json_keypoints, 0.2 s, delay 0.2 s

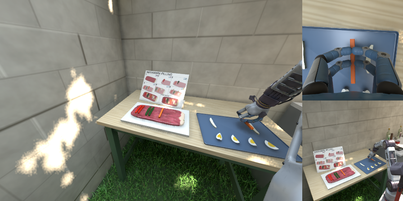R 827 -433 57, 37 -7 -93, -20 -98 0, 0, tips 18 -8 130, 18 6 129, -18 11 131, -18 -11 131. Base. Camera 333 186 460, 89 -4 -46, -4 -100 0
{"arm": {"points": [782.9, -425.0, 167.9, 829.2, -423.6, 56.7, 825.2, -443.2, 56.6], "thumb": [18.4, -7.5, 130.1], "index": [18.4, 5.9, 129.4], "middle": [-18.4, 11.1, 131.3], "ring": [-18.4, -11.2, 131.4]}, "base": [0.0, 0.0, 0.000]}

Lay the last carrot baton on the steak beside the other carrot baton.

{"arm": {"points": [802.3, -357.2, 195.7, 847.4, -357.1, 84.1, 842.8, -376.6, 84.0], "thumb": [18.4, -6.6, 128.9], "index": [18.4, 4.5, 128.7], "middle": [-18.4, 6.1, 128.4], "ring": [-18.4, -6.2, 128.4]}}
